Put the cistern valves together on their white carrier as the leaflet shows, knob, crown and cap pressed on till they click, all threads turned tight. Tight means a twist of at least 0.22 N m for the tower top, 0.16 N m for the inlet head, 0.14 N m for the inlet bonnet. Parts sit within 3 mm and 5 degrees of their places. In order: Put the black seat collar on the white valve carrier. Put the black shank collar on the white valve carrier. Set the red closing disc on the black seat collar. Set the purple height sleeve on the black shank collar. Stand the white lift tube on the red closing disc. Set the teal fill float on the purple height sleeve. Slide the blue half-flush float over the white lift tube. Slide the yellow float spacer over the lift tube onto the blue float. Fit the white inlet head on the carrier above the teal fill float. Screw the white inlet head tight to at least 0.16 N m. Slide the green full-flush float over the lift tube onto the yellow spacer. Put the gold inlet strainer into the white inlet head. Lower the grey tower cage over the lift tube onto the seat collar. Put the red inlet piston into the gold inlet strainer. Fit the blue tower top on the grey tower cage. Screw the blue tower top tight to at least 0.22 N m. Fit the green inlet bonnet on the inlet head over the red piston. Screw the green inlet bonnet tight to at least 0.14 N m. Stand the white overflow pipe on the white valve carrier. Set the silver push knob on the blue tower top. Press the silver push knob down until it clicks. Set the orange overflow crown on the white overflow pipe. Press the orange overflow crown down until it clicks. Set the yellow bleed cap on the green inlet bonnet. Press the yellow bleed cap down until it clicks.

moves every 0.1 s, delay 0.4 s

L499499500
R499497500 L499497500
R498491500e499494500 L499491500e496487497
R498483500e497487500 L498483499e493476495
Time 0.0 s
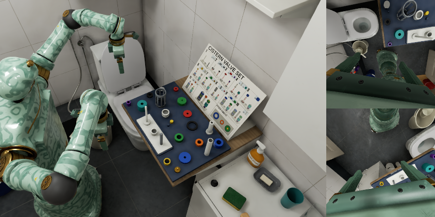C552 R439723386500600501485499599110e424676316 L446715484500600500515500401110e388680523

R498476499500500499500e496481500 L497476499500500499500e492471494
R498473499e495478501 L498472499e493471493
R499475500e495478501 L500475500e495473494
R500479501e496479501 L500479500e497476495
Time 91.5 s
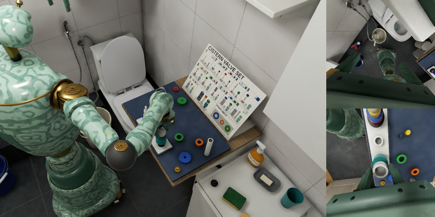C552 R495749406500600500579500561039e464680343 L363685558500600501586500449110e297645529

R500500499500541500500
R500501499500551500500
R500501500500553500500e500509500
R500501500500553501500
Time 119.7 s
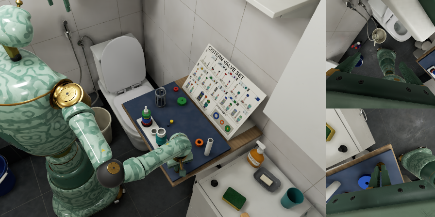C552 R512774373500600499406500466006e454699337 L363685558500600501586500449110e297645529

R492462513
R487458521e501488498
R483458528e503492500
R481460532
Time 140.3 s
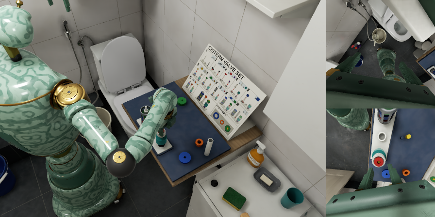C552 R500743403500600500560500580054e463690342 L363685558500600501586500449110e297645529

R529540481500489499500e509506509
R523535486500491499500e509504509
R514527491500493499500e508504508
R507517496500496499500e503504504
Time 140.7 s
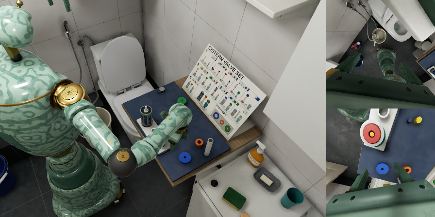C552 R514756393499600500546501589072e464691343 L363685558500600501586500449110e297645529

Re502502502
R500501499
hold
hold
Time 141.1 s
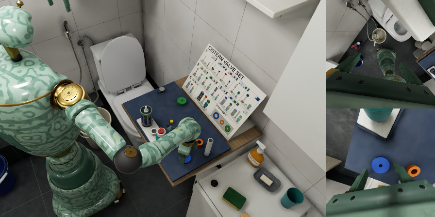C552 R522770388500600499535501594072e467693346 L363685558500600501586500449110e297645529

R500507500
R499514500
R500514500
R500510500
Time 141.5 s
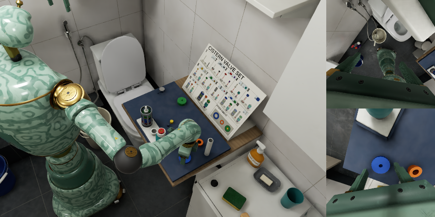C552 R522771387500600499535500594072e468694346 L363685558500600501586500449110e297645529

hold
R499501500
hold
R500500500500499500479
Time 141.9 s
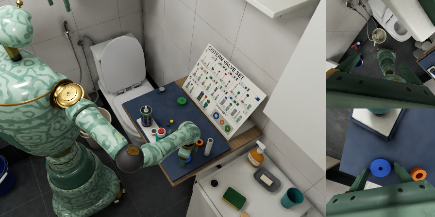C552 R522776387500600499535500594072e469694347 L363685558500600501586500449110e297645529

hold
hold
hold
R499496500500500500493
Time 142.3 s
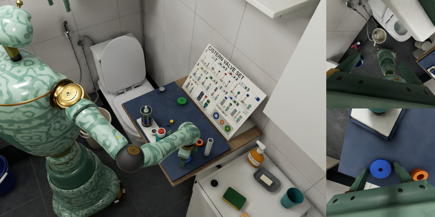C552 R522777387500600500535500594070e469694348 L363685558500600501586500449110e297645529

R499489500500500500504
R499477500500497500500
R497463502500491500500e494494493
R493455506500485500500e494492492
R489453511500483500500e495492493
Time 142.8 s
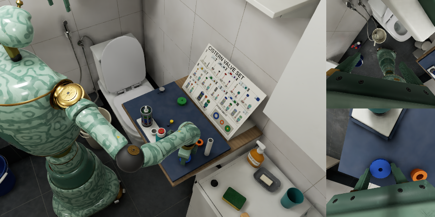C552 R522776387500600499534500594056e469694348 L363685558500600501586500449110e297645529

R484455516500483501500
R479458522500482501500
R474464526499482501500
R470469530500482500500
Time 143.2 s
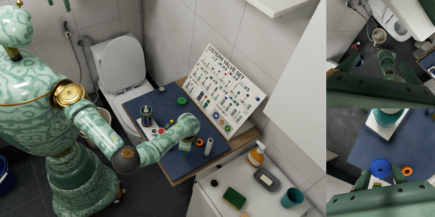C552 R520760389501600500520500598056e466692345 L363685558500600501586500449110e297645529

R467474533500482500500e507497507
R466479535500482501500e511500511
R465484537500482501500
R464488537500482501500
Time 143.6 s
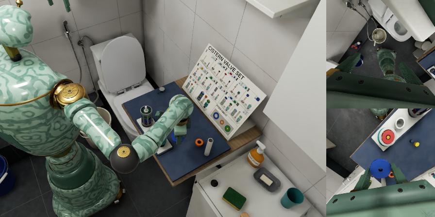C552 R512743399501600500494501600056e465687344 L363685558500600501586500449110e297645529

R463492537500483501500
R463496538500483501500
R464501538500482500500
R466505535501483500500
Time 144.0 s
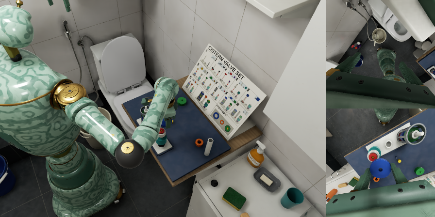C552 R498735414501600500469501595056e469686348 L363685558500600501586500449110e297645529

R472508528501486501500
R481510519501490501500
R490509510500494501500
hold
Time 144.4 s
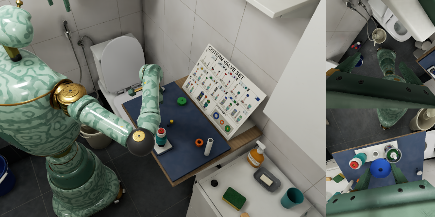C552 R484734430501600499446501584056e478685358 L363685558500600501586500449110e297645529

hold
hold
R500501500
R500503501
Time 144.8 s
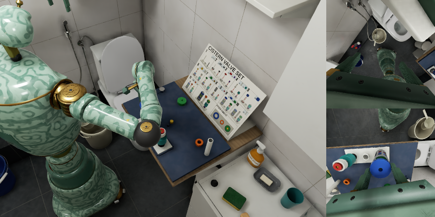C552 R477738437500600500436500577056e483685366 L363685558500600501586500449110e297645529

R500505501
R500506500
R500508499
R500510499
R500511500
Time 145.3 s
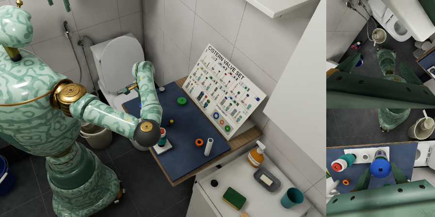C552 R477739437500600500436500577056e483685366 L363685558500600501586500449110e297645529

R500511500500504500500
R500507500500522500500
R500502499500542500500
R500501499500552500500
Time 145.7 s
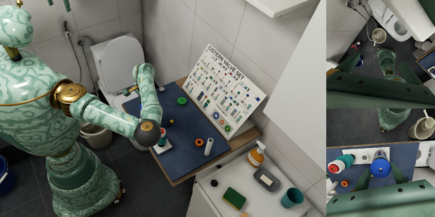C552 R477742437500600500436500577056e483686366 L363685558500600501586500449110e297645529

R500501499500555500500
R500501499500555500500
R500501499500556500500
R500501499500555500500
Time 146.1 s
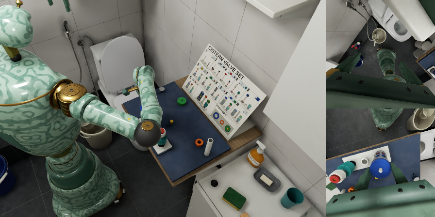C552 R477745437500600500461500592056e483686366 L363685558500600501586500449110e297645529

R500501499500555500500
R500501499500555500500
R500501499500555500500
R500501499500555500500
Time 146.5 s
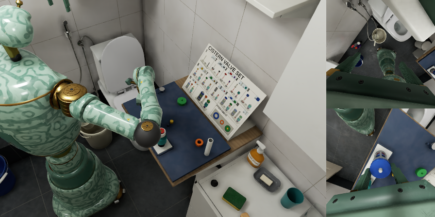C552 R477745437500600500539500592056e483686366 L363685558500600501586500449110e297645529

R500501499500555500500
R500501499500555500500
R500501499500556500500e500504501 Le500499500
R500501499500556500500
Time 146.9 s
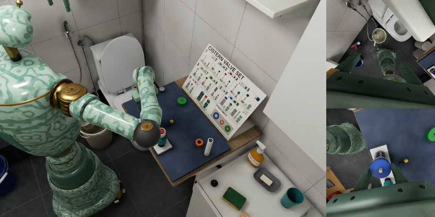C552 R477745437500600500593500537056e483686366 L363685558500600501586500449110e297645529

R500501499500555500500
R500501499500555500500
R500501499500555500500
R500501500500555500500
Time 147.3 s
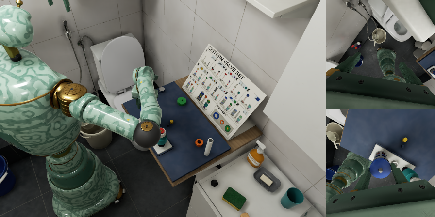C552 R477745437500600500591500460056e483686366 L363685558500600501586500449110e297645529

R500501500500556500500
R500501500500556500500
R500501500500555500500
R500501500500554500500
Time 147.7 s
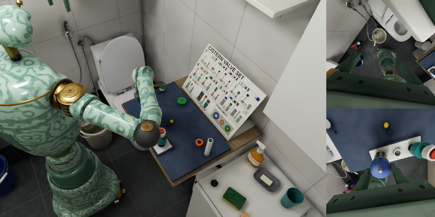C552 R477745437501600500536500407056e483686366 L363685558500600501586500449110e297645529

R500501500500554500500
R500501500500555500500
R500501500500556500500
R500501500501555500500
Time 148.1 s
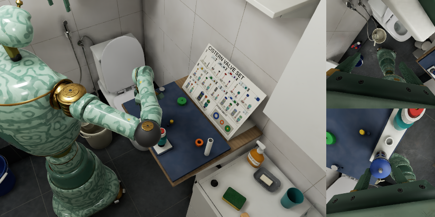C552 R477745438501600500467500406056e483686366 L363685558500600501586500449110e297645529

R500501500501550500500
R500501500500533500500
R500501500500513500500
hold
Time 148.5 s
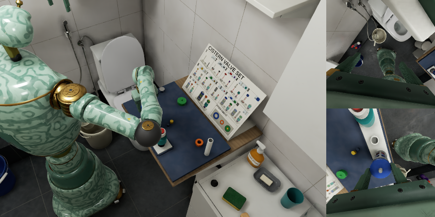C552 R477745438500600499406500467056e483686367 L363685558500600501586500449110e297645529

hold
R500501500500500500510
hold
hold
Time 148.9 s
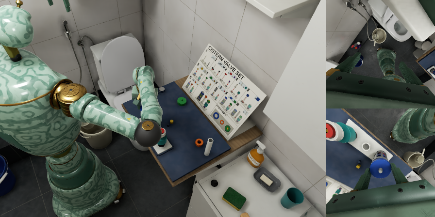C552 R477745438500600499401500514056e483686367 L363685558500600501586500449110e297645529

hold
R499499499500496500500
R499499499500478500500
R500500499500459500500
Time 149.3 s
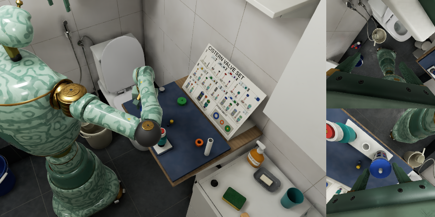C552 R477746438500600499401500515066e483686367 L363685558500600501586500449110e297645529

R500500499500449500500
R500499499500447500500
R500499499500446500500
R500499500500447500500
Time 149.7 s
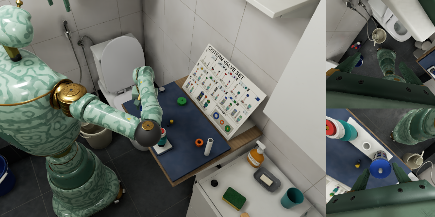C552 R477746438500600499400500502066e483686367 L363685558500600501586500449110e297645529

R500499500500446500500
R500499499500446499500
R500499499500447499500
R500499499500447500500
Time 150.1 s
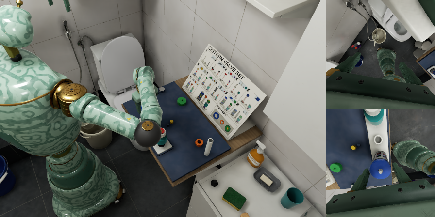C552 R477745437500600499426500433066e483686366 L363685558500600501586500449110e297645529

R500499500500447500500
R500500500500446500500
R500500500500446500500
R500500500499447500500
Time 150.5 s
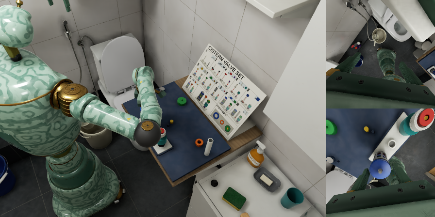C552 R477745437501600500495500400066e483686366 L363685558500600501586500449110e297645529

R500500500500447500500
R500500500500446500500
R500499499500446500500
R499499500500446500500
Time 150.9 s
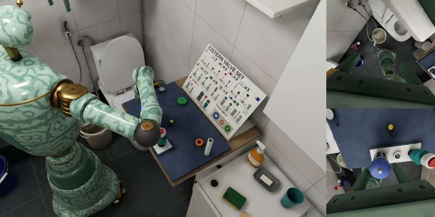C552 R477745437501600500566499425066e483685366 L363685558500600501586500449110e297645529

R499500500500447500500
R500500500500446500500
R500500499499447500500
R500499500499446500500
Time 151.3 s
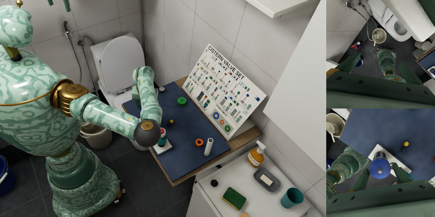C552 R477745437501600500600499494066e483685366 L363685558500600501586500449110e297645529

R500499500500446500500
R500500500500450500500
R500500500500468500500
hold
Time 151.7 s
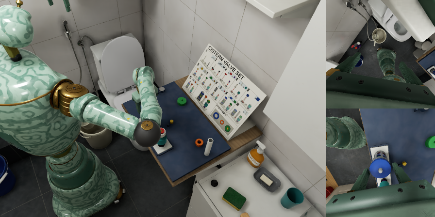C552 R477745437501600500576500565066e483685366 L363685558500600501586500449110e297645529

hold
R499499499500500500486
hold
hold
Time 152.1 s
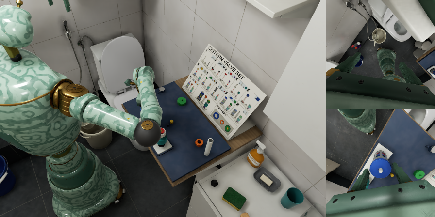C552 R477745437501600500520500598066e483685366 L363685558500600501586500449110e297645529

R500499500500500500493
R500499500500504500500
R500500500500522500500
R500500500500541500500
